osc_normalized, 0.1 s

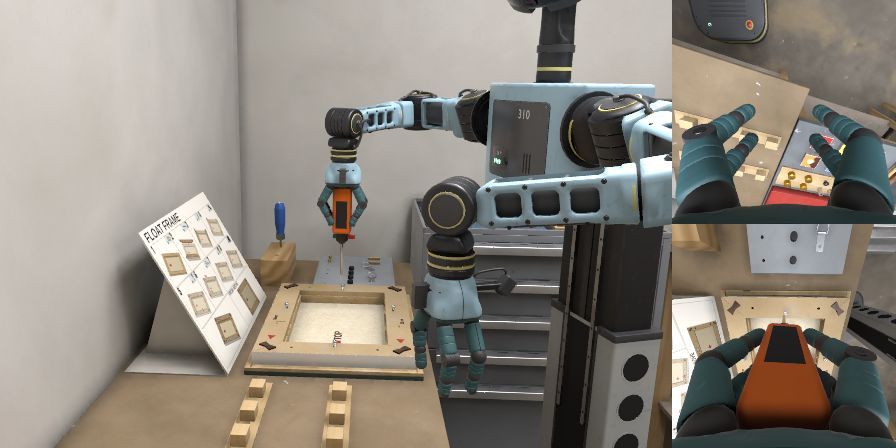R 356 -336 194, 0 -1 -100, -96 28 -1, 36, tips 19 -25 130, 19 27 130, -19 24 131, -19 -26 130. L 391 337 137, 0 0 -100, 0 100 0, 59, tips 18 38 131, 19 -38 131, -19 -38 131, -19 38 131. Base. Camera 716 1031 503, -24 -95 -22, -97 24 1

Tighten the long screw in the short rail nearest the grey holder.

[0.000, 0.000, 0.000, 0.000, 0.000, 0.000, 0.63, 0.000, 0.000, 0.000, 0.003, -0.006, -0.006, 0.000, -0.006, -0.006, 0.003, 0.007, -0.003, 0.000, 0.000, 0.000, 0.000, 0.000, 0.000, -0.07, 0.000, 0.000, 0.000, 0.000, 0.000, 0.000, 0.000, 0.000, 0.000, 0.000, 0.000, 0.000, 0.000, 0.000, 0.000]
